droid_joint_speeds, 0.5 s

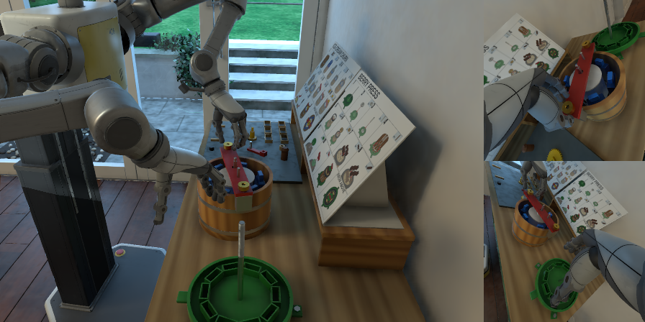R joints -11 90 12 131 98 -55 -11, 461 -409 1056, 0 0 -100, 68 73 0, 104, tips 9 -10 133, 25 112 135, 6 113 135, -11 113 131. L joints 109 38 -127 137 22 -53 124, 475 -15 994, 0 0 -100, -87 50 0, 40, tips 14 -22 134, 26 -79 135, 7 -79 135, -11 -44 71. Torso joints 772. Base. Camera 637 -931 1463, -11 86 -50, 99 14 2

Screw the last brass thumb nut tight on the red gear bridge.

[0.00, 0.00, 0.00, 0.00, 0.00, 0.00, 0.00, 0.00, 0.000, 0.000, 0.000, 0.000, 0.000, 0.000, 0.000, 0.000, 0.000, 0.000, 0.000, 0.000, 0.18, 0.08, 0.02, 0.07, 0.15, 0.10, -0.06, 0.61, 0.000, 0.000, 0.000, 0.000, 0.000, 0.000, 0.000, 0.000, 0.000, 0.000, 0.000, 0.000, -0.001, 0.000, 0.000, 0.000]
